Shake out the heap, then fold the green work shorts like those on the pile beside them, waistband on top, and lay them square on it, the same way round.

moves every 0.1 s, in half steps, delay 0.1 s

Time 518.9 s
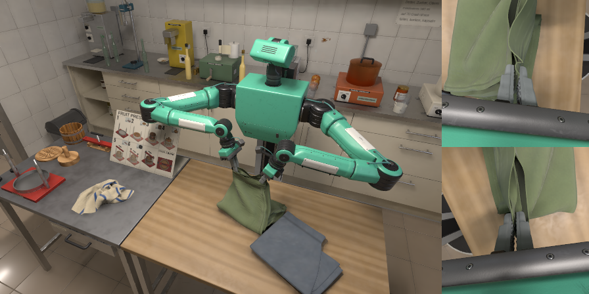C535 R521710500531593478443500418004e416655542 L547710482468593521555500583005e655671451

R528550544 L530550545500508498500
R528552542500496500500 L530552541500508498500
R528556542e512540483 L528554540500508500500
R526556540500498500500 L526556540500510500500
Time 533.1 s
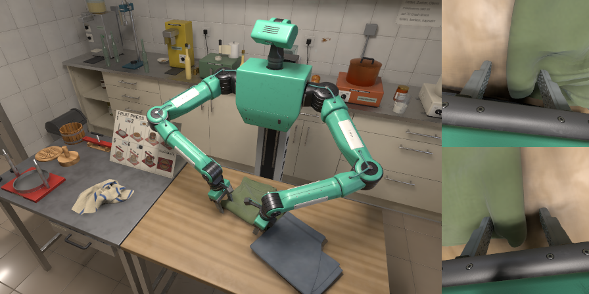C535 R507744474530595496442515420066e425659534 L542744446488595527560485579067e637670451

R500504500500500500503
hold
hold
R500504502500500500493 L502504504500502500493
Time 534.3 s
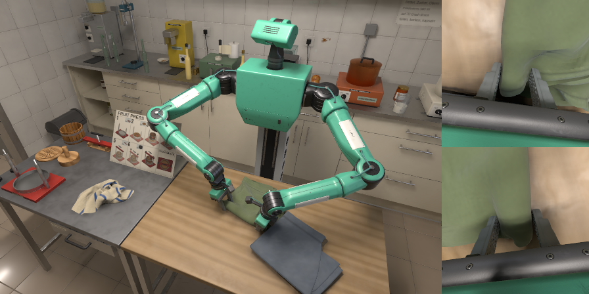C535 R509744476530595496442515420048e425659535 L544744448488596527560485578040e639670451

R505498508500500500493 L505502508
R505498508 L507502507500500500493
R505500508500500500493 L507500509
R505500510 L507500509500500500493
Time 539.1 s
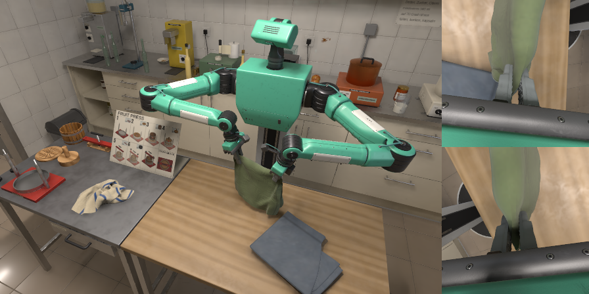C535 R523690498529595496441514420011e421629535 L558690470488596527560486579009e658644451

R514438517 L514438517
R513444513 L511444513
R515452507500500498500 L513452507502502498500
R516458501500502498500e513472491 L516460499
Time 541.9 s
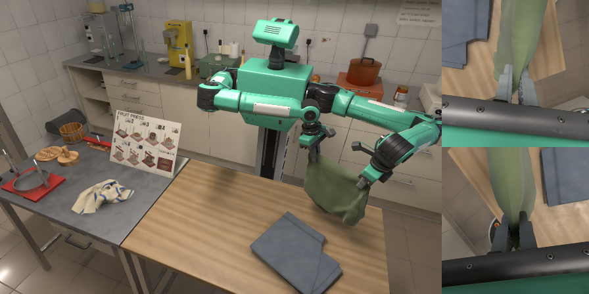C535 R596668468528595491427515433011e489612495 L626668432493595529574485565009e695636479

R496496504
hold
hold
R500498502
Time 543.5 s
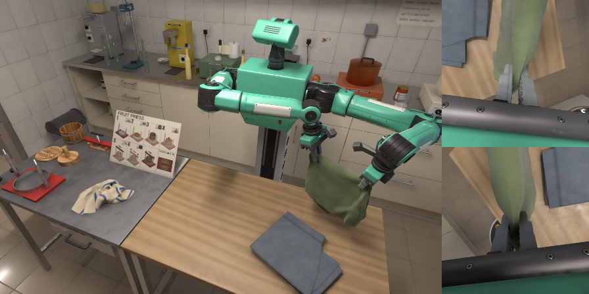C535 R597668467529595490427515433011e490612495 L626668432494595529575485565009e695635479

hold
hold
hold
hold
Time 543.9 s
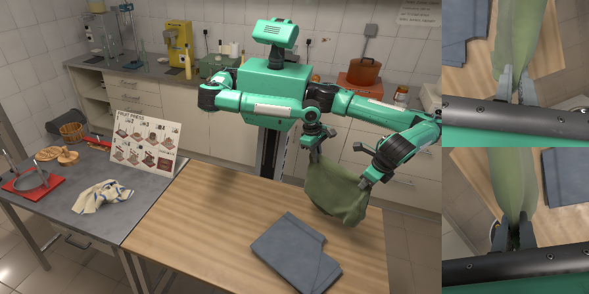C535 R597668467529595490427515433011e490612495 L626668432494595529575485565009e695635479

hold
hold
hold
hold
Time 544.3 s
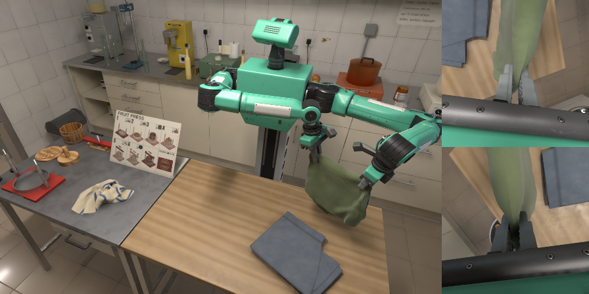C535 R597668467529595490427515433011e490612495 L626668432494595529575485565009e695635479

hold
hold
hold
hold
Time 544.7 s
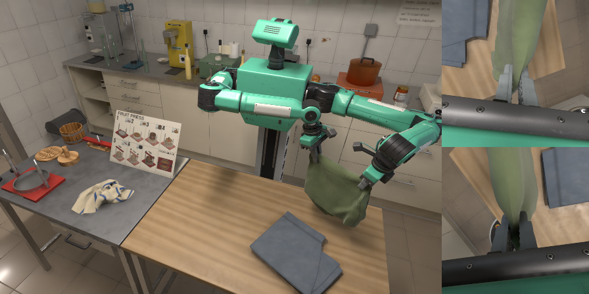C535 R597668467529595490427515433011e490612495 L626668432494595529575485565009e695635479

hold
hold
R492506497 L492506497
R483516488 L483516490
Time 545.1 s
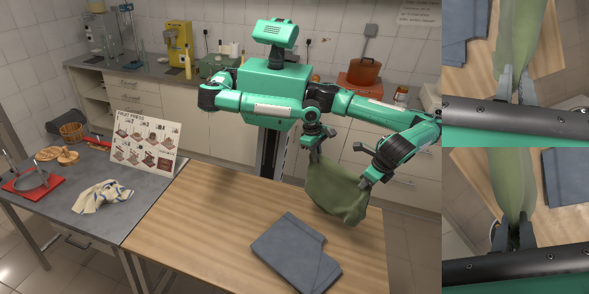C535 R597668467529595490427515433011e490612495 L626668432494595529575485565009e695635478

R472528479 L474528480
R468536475 L469536473
R468540475 L467540473
R470542477500500500500 L470542475
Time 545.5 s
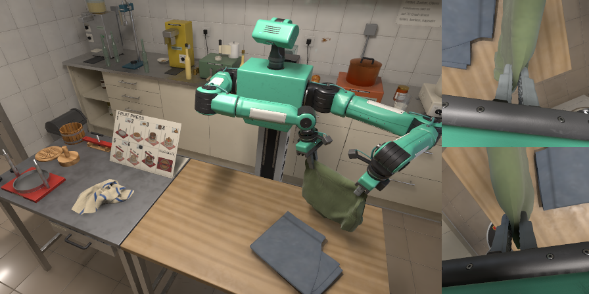C535 R592674463529595490427515433011e486616495 L622674428494595530575484565009e691637474

R470542479 L472542477
R472544479 L474544478
R474546478 L474546478
R472546479 L474546478
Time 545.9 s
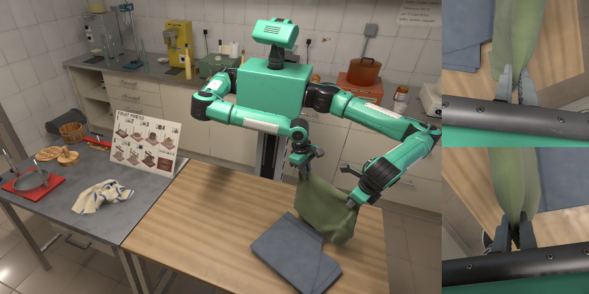C535 R586683457529595490427515433011e483622495 L615683422494595530575485565009e686640469

R472544479 L472544477
R470542477 L472542477
R470540475 L470540475
R468540475 L469538473e463510473
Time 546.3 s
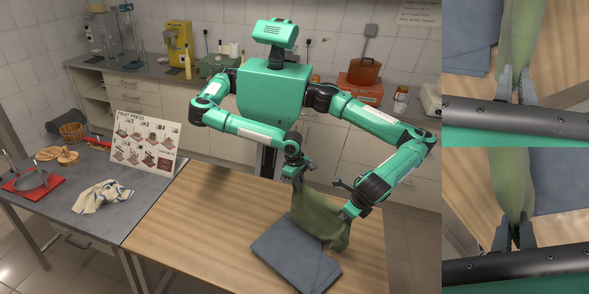C535 R580693452529595490427516433011e479628495 L610693416494595530575484565009e680644465

R465538473 L467538473
R465536471 L467534471
R465534471 L465534469
R465534471 L465534469
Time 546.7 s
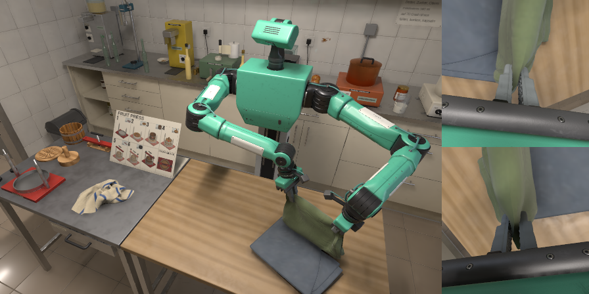C535 R574702445529595490427516433011e477634496 L603702410494595530575484565009e673647459

R463534469 L465536471
R463534471 L465534471
R465536471 L465534469
R465534471 L465534469498500500500
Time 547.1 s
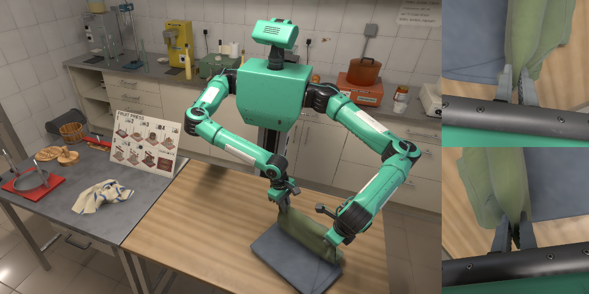C535 R566710438529595490427516433011e474640496 L596710403494595530575484564009e663650455

R465536471 L465534469
R463534471 L465534471
R463536471 L467534471
R463536471 L467534471
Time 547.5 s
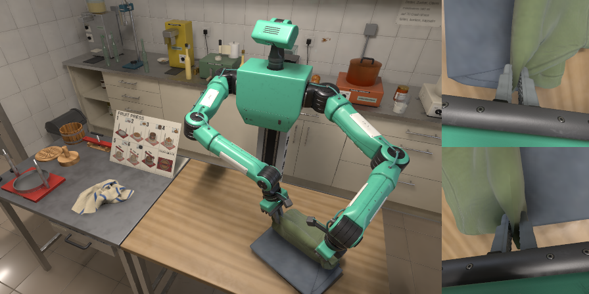C535 R559718431529595490427516433011e474646497 L588718396494595530575485565009e652654450

R465536471 L467534469
R465536471 L467536469
R465536471 L467536471
R468536475 L467536473
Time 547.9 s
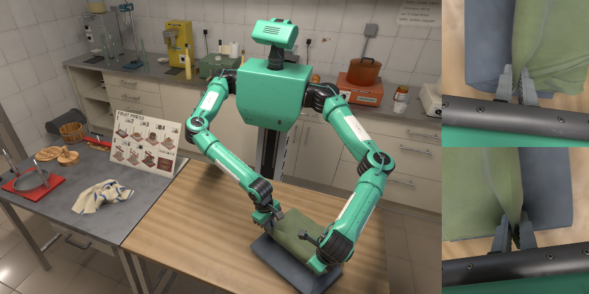C535 R552726424529595490427516433011e475651498 L581726389494595530575485565009e639658448

R474528480 L474528478
R483520488 L483518486
R489508495 L493508495
R496500500500500502500
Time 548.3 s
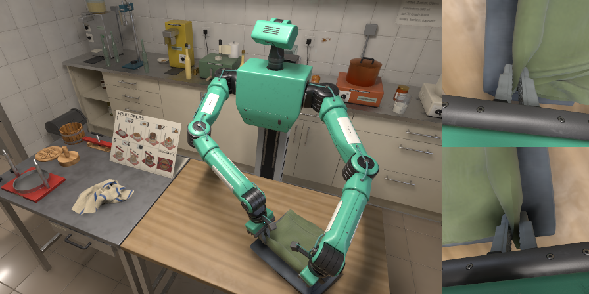C535 R546733419530595490427516433011e477656498 L576733384494595530575484565009e627660446

L500498502
R498498502 L500498502498500500500
L498498502
hold
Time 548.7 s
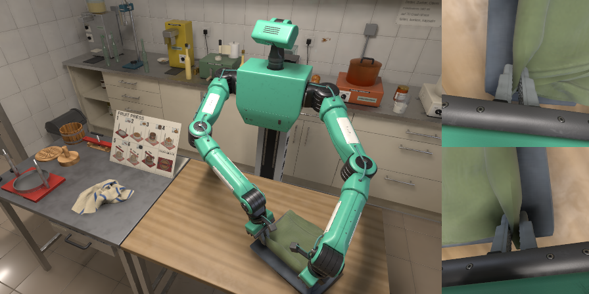C535 R546733419529595491427515433011e477656498 L576733383494595529575485565009e626660446

hold
R494502505 L497500506
R493504507500502500513 L495504507500500500515
R490504503498502502500 L492504503498500502500
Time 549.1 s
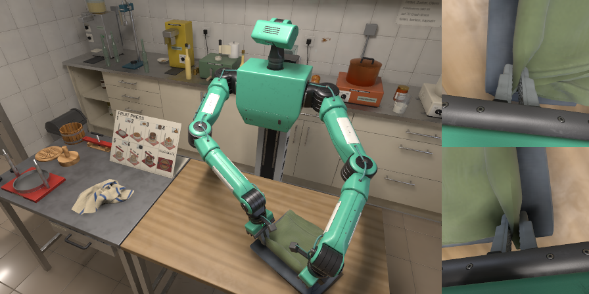C535 R546733419529595491427515433011e477656498 L575733384494596529575485565009e626661446

R488500497496502504524 L490500497496500504528
R489496493 L489496495
R489496493496500504513 L487494493496498504513
R489496491494502505500 L485494493494498505500
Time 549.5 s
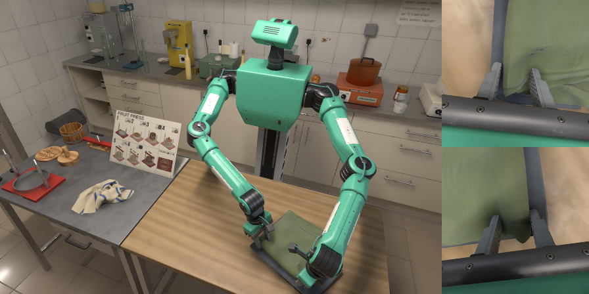C535 R544734418527596489426513434040e476656498 L574734383493596528575487565040e625661446

R489494491495502507500 L487496493494498505500
R491494495495502507500 L491494495494498505500
R494492499 L494492499496498504500
R494492501 L498492502
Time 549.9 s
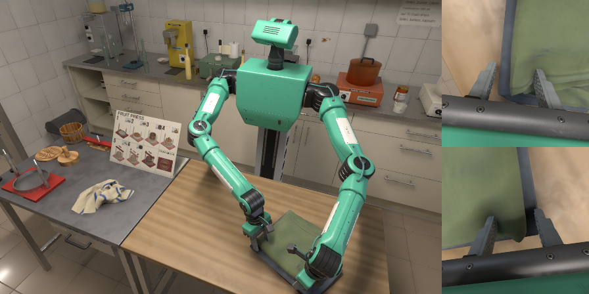C535 R542733416523596485425508434053e477654498 L571733380489596524574492566053e624661446

R496492500500500500503 L496492502498500502503
L498492502
L498494502500500500500
L500496504
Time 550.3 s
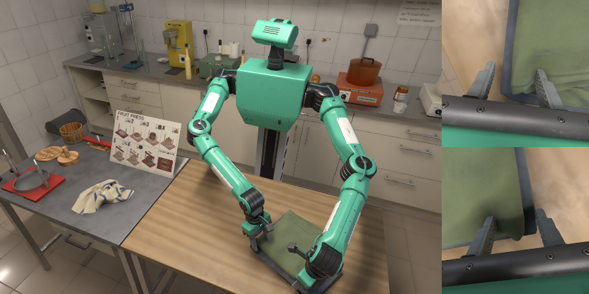C535 R541732416522596485425507435056e476654498 L571732380487596523574494567056e626661446

hold
hold
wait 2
R498496504
L498496504
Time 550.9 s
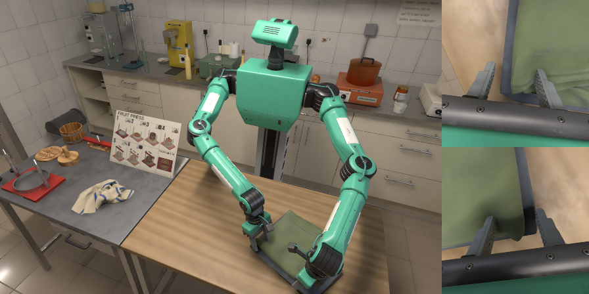C535 R541732416522596485425507435056e476654498 L571732380487596524574493567056e625661446

hold
hold
hold
R498476502496502502500 L498476504498500502500
R496452500494502505505 L496454502496498504505
